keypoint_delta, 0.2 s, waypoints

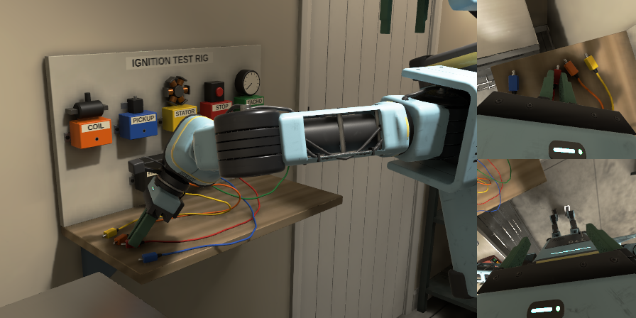R 365 29 1207, 0 100 0, 81 0 58, 110. L -207 436 984, -55 82 -16, -26 1 96, 12. Camera 1383, 0 26 96, 100 0 0

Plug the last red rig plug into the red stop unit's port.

R500500500500500500500500500 L502486500502500489495500512
